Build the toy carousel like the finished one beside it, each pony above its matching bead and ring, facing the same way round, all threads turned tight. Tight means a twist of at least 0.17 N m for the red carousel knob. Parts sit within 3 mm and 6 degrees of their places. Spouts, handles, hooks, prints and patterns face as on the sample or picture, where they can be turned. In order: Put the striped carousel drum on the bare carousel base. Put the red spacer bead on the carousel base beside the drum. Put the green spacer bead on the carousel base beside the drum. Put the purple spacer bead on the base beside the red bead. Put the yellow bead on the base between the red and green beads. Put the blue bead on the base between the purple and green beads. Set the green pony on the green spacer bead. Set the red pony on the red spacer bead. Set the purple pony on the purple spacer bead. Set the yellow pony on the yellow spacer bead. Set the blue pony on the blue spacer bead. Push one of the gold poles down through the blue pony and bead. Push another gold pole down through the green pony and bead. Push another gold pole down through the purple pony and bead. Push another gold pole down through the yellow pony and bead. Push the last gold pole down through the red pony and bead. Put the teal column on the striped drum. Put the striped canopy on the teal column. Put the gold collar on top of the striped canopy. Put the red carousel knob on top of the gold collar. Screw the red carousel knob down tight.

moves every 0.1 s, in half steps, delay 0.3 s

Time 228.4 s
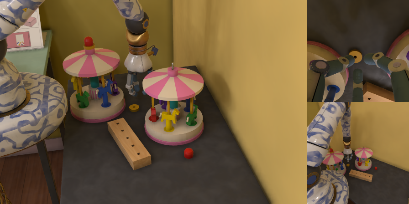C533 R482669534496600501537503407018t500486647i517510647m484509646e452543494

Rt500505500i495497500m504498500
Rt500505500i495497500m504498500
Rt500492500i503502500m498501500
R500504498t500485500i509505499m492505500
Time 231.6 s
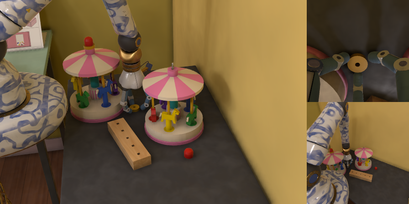C533 R477685531500600501537501407034t500477647i523514646m478513646e454550502

Rt500502499i498499499m502498499
Rt500504498i494496498m505497498
Ri494496498
hold
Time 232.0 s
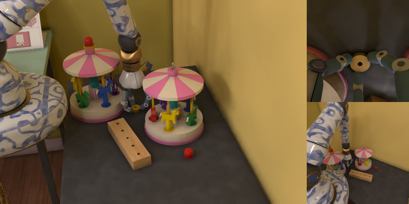C533 R477684531500600501537501407030t500481647i523514647m480512647e454550502

Rm505498498
hold
hold
hold
R500500500
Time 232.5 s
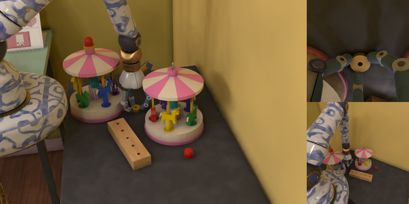C533 R477685531500600501537501407029t500481647i523513646m481511647e454550502

R504498499
R506494501
R508490501
R512484504
R513478508
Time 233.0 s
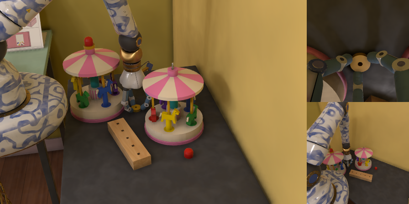C533 R477684531499600501537501407029t500481647i523513647m481511647e454550501

R515474508
R513476506
R508486503m505499498
hold
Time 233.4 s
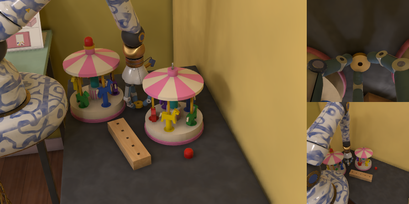C533 R480680532499600501537501407029t500481647i523513647m481511647e453548500

hold
hold
R500484498
R500466498
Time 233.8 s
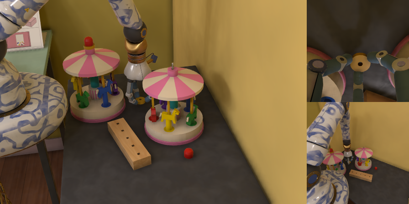C533 R481678533499600501537501407029t500481647i523513647m481512646e453547499

R500450500e485470477
R500438500e480464472
R500428500
R500422498
